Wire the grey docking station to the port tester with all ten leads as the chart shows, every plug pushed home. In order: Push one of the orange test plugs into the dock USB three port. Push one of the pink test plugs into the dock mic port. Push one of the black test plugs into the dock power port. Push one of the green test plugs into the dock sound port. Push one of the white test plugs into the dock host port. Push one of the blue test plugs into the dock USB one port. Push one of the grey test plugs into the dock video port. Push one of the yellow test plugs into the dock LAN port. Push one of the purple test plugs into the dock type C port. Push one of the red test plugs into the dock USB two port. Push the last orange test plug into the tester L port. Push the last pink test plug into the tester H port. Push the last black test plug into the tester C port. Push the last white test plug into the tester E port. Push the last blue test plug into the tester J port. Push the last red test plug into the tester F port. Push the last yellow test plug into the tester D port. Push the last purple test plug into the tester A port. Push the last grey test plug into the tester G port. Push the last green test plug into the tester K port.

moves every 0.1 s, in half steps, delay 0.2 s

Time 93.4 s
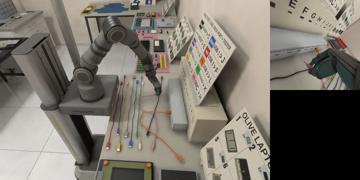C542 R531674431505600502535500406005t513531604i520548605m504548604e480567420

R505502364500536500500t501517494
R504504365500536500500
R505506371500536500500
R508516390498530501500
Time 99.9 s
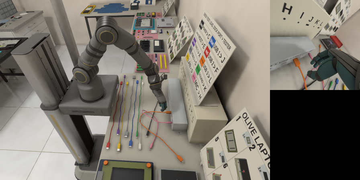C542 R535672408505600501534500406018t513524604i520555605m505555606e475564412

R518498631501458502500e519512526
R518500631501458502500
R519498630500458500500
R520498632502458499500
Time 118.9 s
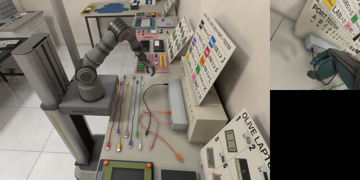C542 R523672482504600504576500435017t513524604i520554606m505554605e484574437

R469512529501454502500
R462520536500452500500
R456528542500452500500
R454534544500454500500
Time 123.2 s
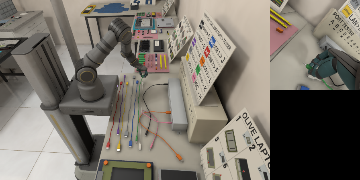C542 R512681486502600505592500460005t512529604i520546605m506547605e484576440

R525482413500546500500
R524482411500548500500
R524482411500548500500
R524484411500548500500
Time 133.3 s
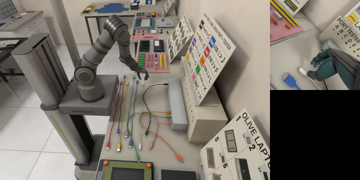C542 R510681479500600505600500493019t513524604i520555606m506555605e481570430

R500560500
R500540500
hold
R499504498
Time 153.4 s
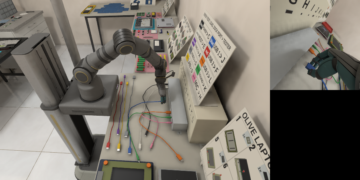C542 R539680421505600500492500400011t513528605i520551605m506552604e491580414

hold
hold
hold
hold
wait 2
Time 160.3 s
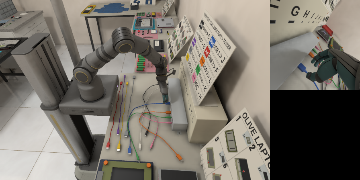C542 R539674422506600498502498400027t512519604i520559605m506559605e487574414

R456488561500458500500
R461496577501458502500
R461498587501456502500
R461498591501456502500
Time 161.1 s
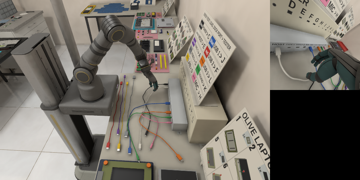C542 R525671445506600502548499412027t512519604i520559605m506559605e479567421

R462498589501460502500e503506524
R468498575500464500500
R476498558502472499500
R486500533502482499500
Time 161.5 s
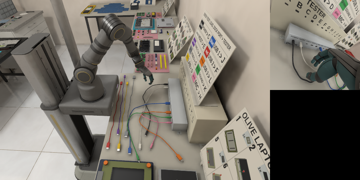C542 R518671461504600503568499427027t512519604i520559605m506559605e479567426

R493500514
hold
hold
hold
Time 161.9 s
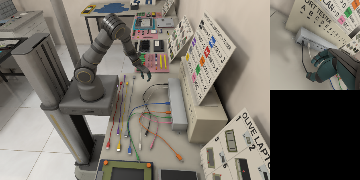C542 R515671467505600504576499435027t512519604i520559605m506559605e479567428

hold
hold
hold
R502500496
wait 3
B500499500
B500490501
B499477502
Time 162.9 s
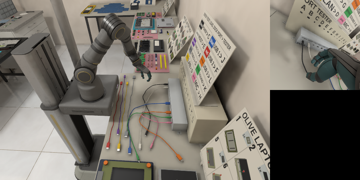C542 R515671467505600504576499435027t512519604i520559605m506559605e479567428

B499465503
B499464503
B499473502
hold
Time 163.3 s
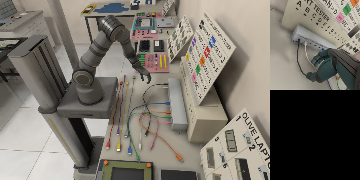C542 R514671459505600504576499435027t512519604i520559605m506559605e478567420

R502500506498500501500
hold
hold
hold
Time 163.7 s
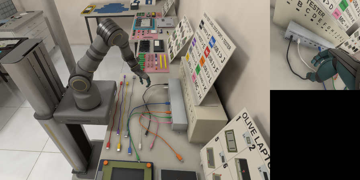C542 R513671453505600504576499435027t512519604i520559605m506559605e477567414

R490500521500490500500
R481500548500480500500
R468500575500468500500
R463498590500462500500
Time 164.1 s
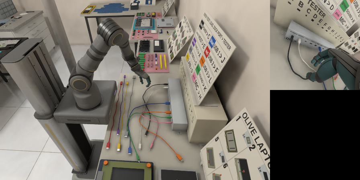C542 R513671454504600504577499436027t512519604i520559605m506559605e477567414

R458498598501458502500
R458498601501456502500
R461502591501456502500
R464508585500456500500
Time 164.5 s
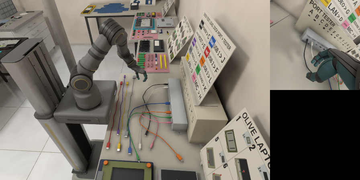C542 R507671468503600504588499453027t512519604i520559605m506559605e478570420

R464520585501460502500
R463530588501464502500
R465542582503470501500
R470544569502474499500
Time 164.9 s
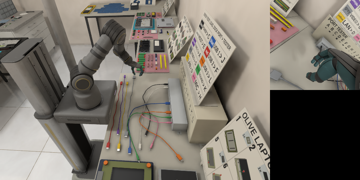C542 R500673484502600504597499477027t512519604i520559605m506559605e479573427

R480532543
R491516520
hold
hold
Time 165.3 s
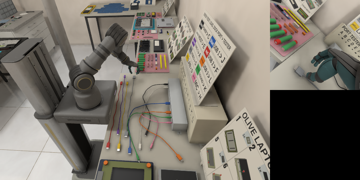C542 R495680497501600504600500494027t512519604i520559605m506559605e480581437

hold
R502522499500504500500
R501544502501506502500
R501562502
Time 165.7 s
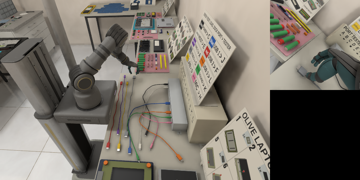C542 R495681498501600505600500493027t512519604i520559605m506559605e480582437

R500558500
R499540498500502500500
hold
hold
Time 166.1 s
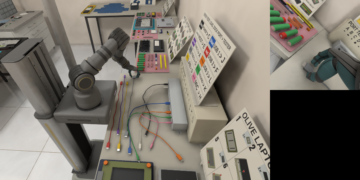C542 R494691498500600505600500491027t512519604i520559605m506559605e482588441

Rt501503500i500498500m500498500
R501502497t501505500i500496500m500496500
hold
Rt500505500i500496500m500496500
Rt500505500i500496501m500496501
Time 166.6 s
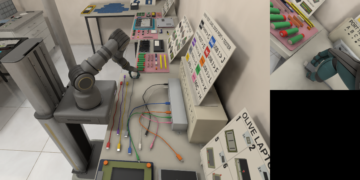C542 R495691498501600505600500490024t512520604i520558605m506557605e482589442

Rt500505500m500496501
Rt500501500i500495500m500498500
Rt500503499i500498499
Rt501511497i499495498m499497498
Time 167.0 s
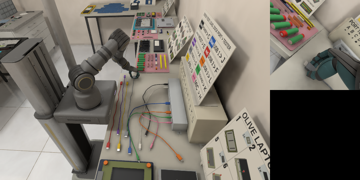C542 R495691498500600505600500490018t513523605i520554606m506553605e482589442

Rt502518494i498493497m499494497
Rt502522493i498491497m499491497
hold
Rt502520493
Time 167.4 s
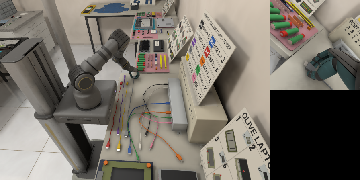C542 R494691498500600505600500490015t513524604i520552605m505552605e482589442

Ri499490497
hold
hold
R505474492500510500500e502490489
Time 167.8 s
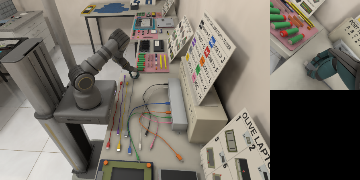C542 R495691498500600505600500490015t513525604i520552605m505552605e482589442

R509450487500522500500
R515440479500532500500
R520450473500538500500
R526466467500542500500
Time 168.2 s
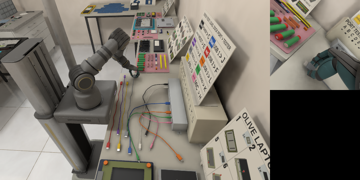C542 R495686497501600505599500483015t513525604i521552605m505552605e482588440

R530476462500546500500
R534480457500546500500
R538482452500546500500
R540482448498548501500
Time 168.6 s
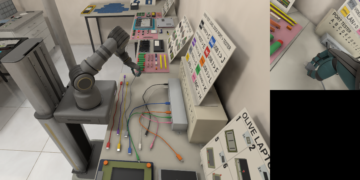C542 R500681492502600505591500459015t513525604i521552605m505552605e482584438

R540482448498548501500
R540482448498548501500
R540482448500546500500
R540484448500546500500
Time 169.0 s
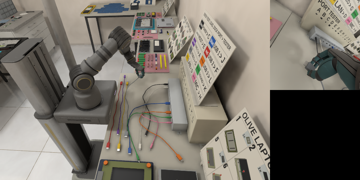C542 R506678483503600504576500435015t513525604i521552605m505552605e484583434

R540486448500548500500
R540488448500548500500
R541490445500548500500t501519494m500490496
R550490433500546500500
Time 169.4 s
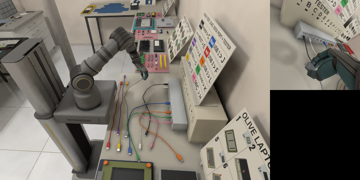C542 R513675475504600503555501416015t513525604i521552605m505553605e485583431

R560490416497546499500
R569494404498546501500
R571498400500548500500
R572504397500548500500
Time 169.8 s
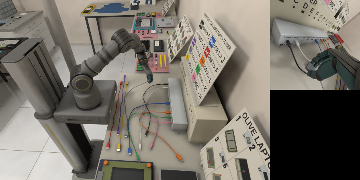C542 R522673463505600501530500404015t512525605i521552605m506552605e488583426

R570506401499546498500
R562516415499538498500
R552526436500528500500
R542542461500516500500
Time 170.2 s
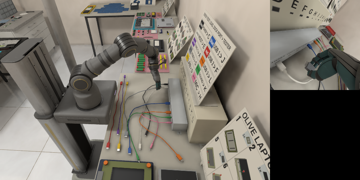C542 R535674446505600500502500400015t512525605i521552605m506552605e491585418

R532550480
R521540492
hold
hold
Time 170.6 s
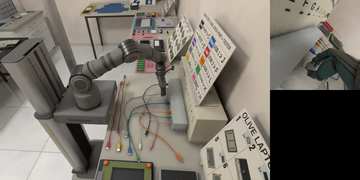C542 R542681439505600499492500400015t512525605i521552605m506552605e495591416

hold
Rt503519493m499490495
hold
hold
R499498498
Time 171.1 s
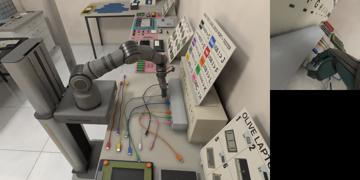C542 R542683439505600499492500400015t512525605i521552605m506552605e496593417

R497498499
hold
hold
hold
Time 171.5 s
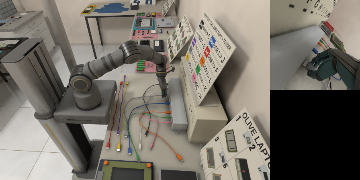C542 R542683439505600499492500400015t513525604i521552605m506552605e496593417

R504500500498512504500
R509500499496522509500
R514502500496522509500
R516500499
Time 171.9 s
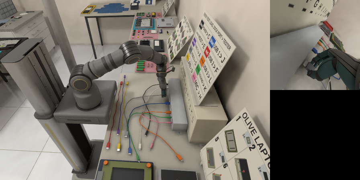C542 R543683439503600498486498401015t513525604i521552605m506552605e496595418

R515500498498504501500
R512498497
R508500502499498498500
R506500506501496497500
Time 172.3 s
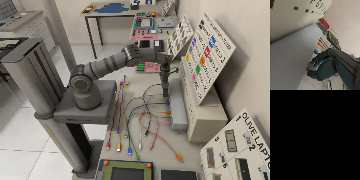C542 R545683439500600497481497402015t513525604i521552605m506552605e497599419

R506500501501492497500
R505500497501490497500
R508500495501488497500
R510500496501490497500
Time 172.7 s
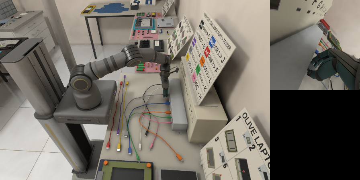C542 R545683439501600496483497401014t513525604i521552606m506552605e497600420

R510500496499492498500
hold
hold
hold
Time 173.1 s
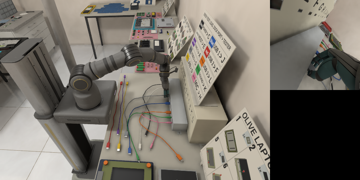C542 R546683439502600496489496401014t512525604i521552606m506552605e497598419

R509498499502500499500t505526490i497486495m499486493
R512498500502502496500t506528488i497485494
R514498500502504496500m498485492
R517500501500504496500
R519500500
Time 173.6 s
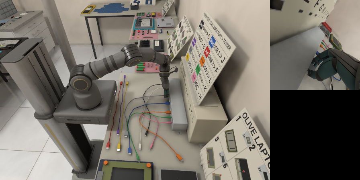C542 R546683439502600496489496401014t511525604i520552605m507552605e497599419

R519500500501502497500
R521498499
R519500500t505529487m500487494
hold
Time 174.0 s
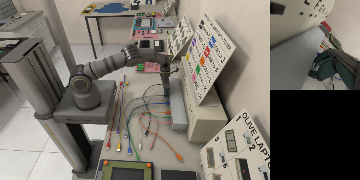C542 R547683439503600496486496401014t511526604i519552605m504552605e497600420

hold
hold
hold
R505500497501492502500
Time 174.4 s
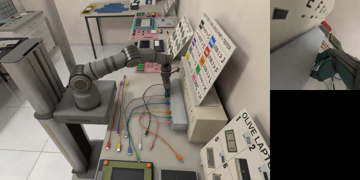C542 R548683439503600496486497401014t508527603i519552605m504554605e497601420

R498498497500488504500t506521492i499488496m500489495
R497498495502488506500t502507498i500496499m500496499
Rt499500500i500501500m500501500
Rt498500500i499502500m500502500
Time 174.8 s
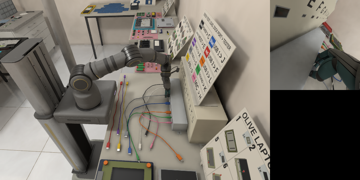C542 R548683439502600496490497401014t509526604i520552606m504553605e497600420

Rt498500499i499502500m500503500
R499500498t499499499i500503500m500503500
Rt500496499i500506499m500505500
Rt502496500m501503500
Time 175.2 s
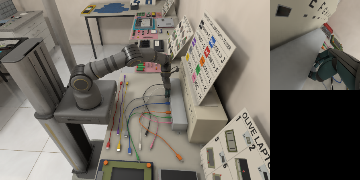C542 R548683439500600497492497400020t508523604i519555606m504556605e497599419

Rt504497501i501504500
Ri501501500
R499496498t503502500i501499500m501498500
R490476499t502503500i500499500m500499500
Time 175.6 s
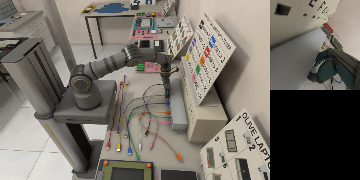C542 R548683438500600497492497400028t511519604i520560605m505559605e497599419

R481456500500496500500t502512497i499495499m500495498
R466448503500482500500t502521494i499490498m500491497
R453454504502468499500t500499501i500499501m500499501
R438462511502460499500t500498501i500501501m500501501
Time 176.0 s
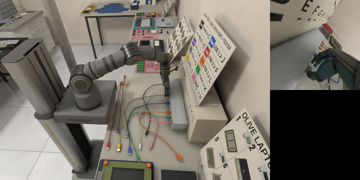C542 R546679439501600497493497400017t513526603i520557605m505556604e496596418

R430470516502458499500t499489503i501503501m500504502
R431480525500456500500
R436490534500456500500
R438494540501456502500
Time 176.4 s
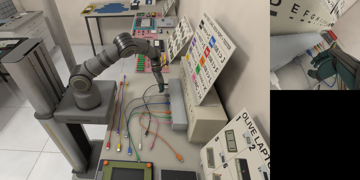C542 R535673441502600498516498401017t513526604i520556605m505555605e491583415

R436496545501456502500
R433498548501456502500
R431498549502456499500
R431498549502456499500
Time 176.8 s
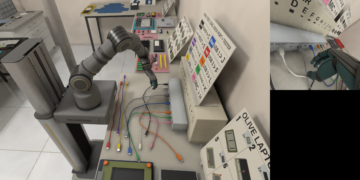C542 R524672448503600499542498409021t513523604i520556605m505556605e486576416

R432498546503456501500
R431498549503456501500e483486511
R432498546501456502500
R431498549501456502500
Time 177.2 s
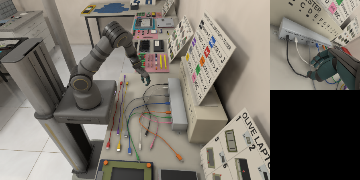C542 R511671458503600501567499425021t513523604i520556605m505556605e481571419

R435498546503456501500
R442500542502456499500
R449504535502456499500
R451510534503456501500
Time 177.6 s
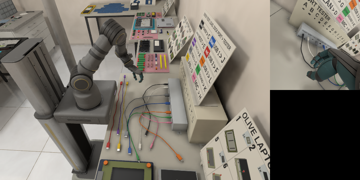C542 R501671465503600502582499443021t513523604i520556605m505556605e479570421

R449514535503456501500
R444522538501456502500
R442530539501456502500
R447536536501456502500
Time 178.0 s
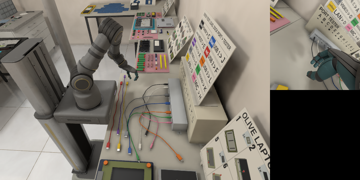C542 R492673472502600504594499466021t513523604i520556605m505556605e476569423

R456536531503460501500
R472526520503472501500
hold
R497504499
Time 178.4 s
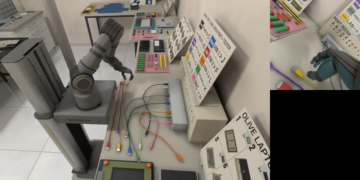C542 R483679478501600505600500491021t513523604i520556605m505556605e477572429

hold
hold
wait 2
R503498498
hold
